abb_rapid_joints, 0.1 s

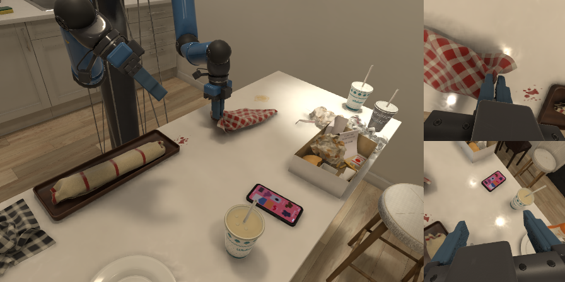R joints 24 24 119 42 -108 -67, 582 -289 1239, 61 42 -67, 78 -46 42, 94. L joints -25 20 94 -3 -108 24, 527 18 1017, 12 1 -99, -1 -100 -1, 8. Torso joints 809. Base. Camera 1044 -637 1560, -49 61 -63, 73 68 9
T_ROB_R: MoveAbsJ [24.5,24.2,119.2,41.7,-108.2,-67.3], vmax, fine, tool0;
T_ROB_R: g_MoveTo 93.9;
T_ROB_L: MoveAbsJ [-25.3,20.2,93.5,-3.3,-107.8,23.7], vmax, fine, tool0;
T_ROB_L: g_MoveTo 7.7;
Set_torso [808.9];
Set_base [0.0,0.0,0.0];

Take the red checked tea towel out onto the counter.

T_ROB_R: MoveAbsJ [24.5,24.2,119.1,41.8,-108.2,-67.3], vmax, fine, tool0;
T_ROB_L: MoveAbsJ [-28.3,22.1,85.6,-3.7,-103.6,26.9], vmax, fine, tool0;
T_ROB_L: g_MoveTo 5.3;
Set_base [0.0,-0.1,0.0];
